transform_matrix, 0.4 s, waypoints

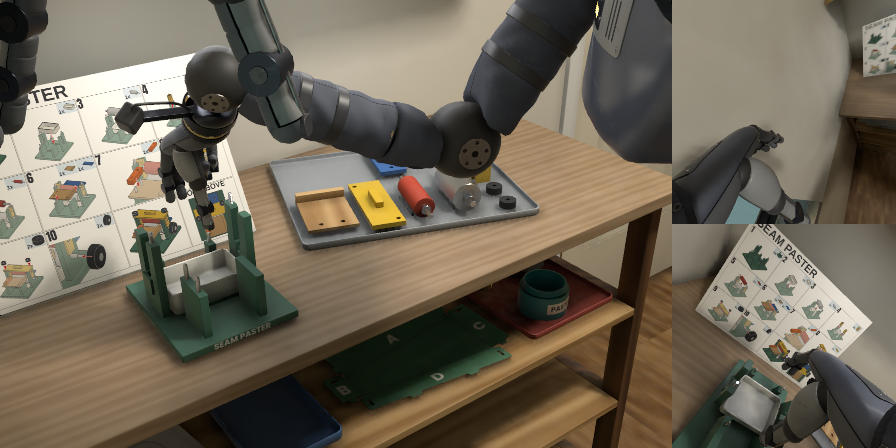R 598 -141 152, -1 0 -100, 65 -76 -1, 87, tips 15 -5 124, 24 97 125, 6 98 125, -10 40 66, -21 39 59. L 397 464 514, 0 0 -100, -100 0 0, 96, tips 15 12 123, 21 -106 124, 4 -106 125, -13 -107 122, -28 -104 102. Base. Camera 282 738 619, 12 -87 -48, -99 -12 -4
right matrix: 0.761 0.649 -0.010 0.598 0.649 -0.761 0.005 -0.141 -0.005 -0.010 -1.000 0.152; gripper: 0.087; thumb: 0.015 -0.005 0.124; index: 0.024 0.097 0.125; middle: 0.006 0.098 0.125; ring: -0.010 0.040 0.066; little: -0.021 0.039 0.059
left matrix: 0.000 -1.000 0.000 0.397 -1.000 0.000 0.000 0.464 0.000 0.000 -1.000 0.514; gripper: 0.096; thumb: 0.015 0.012 0.123; index: 0.021 -0.106 0.124; middle: 0.004 -0.106 0.125; ring: -0.013 -0.107 0.122; little: -0.028 -0.104 0.102
base: 0.000 0.000 0.000

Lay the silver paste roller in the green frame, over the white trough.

right matrix: 0.733 0.680 -0.011 0.586 0.680 -0.733 0.003 -0.151 -0.005 -0.010 -1.000 0.176; gripper: 0.074; thumb: 0.015 0.002 0.124; index: 0.024 0.091 0.125; middle: 0.006 0.090 0.125
